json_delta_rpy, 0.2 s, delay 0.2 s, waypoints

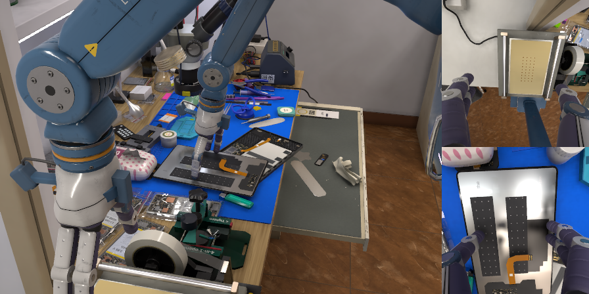R 584 -352 789, 14 -3 -99, -9 -100 2, 100, tips 0 -59 145, 12 58 147, -12 58 146. L 546 225 1013, 0 0 -100, 0 -100 0, 126, tips 0 75 145, 12 -74 147, -12 -74 147. Camera 329 581 1413, 19 -83 -52, -97 -22 0

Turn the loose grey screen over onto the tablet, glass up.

{"right": {"position": {"x": -29.3, "y": -6.7, "z": -10.0}, "rotation": {"roll": 0.0, "pitch": -0.1, "yaw": 0.0}, "grip": 0.80, "thumb": {"thumb_x": 0.0, "thumb_y": -0.6, "thumb_z": -0.1}, "index": {"index_x": 0.0, "index_y": 1.0, "index_z": -0.1}, "middle": {"middle_x": 0.0, "middle_y": 0.9, "middle_z": 0.0}}, "left": {"position": {"x": 0.8, "y": 0.4, "z": -1.0}, "rotation": {"roll": 0.0, "pitch": -0.1, "yaw": 0.0}}}
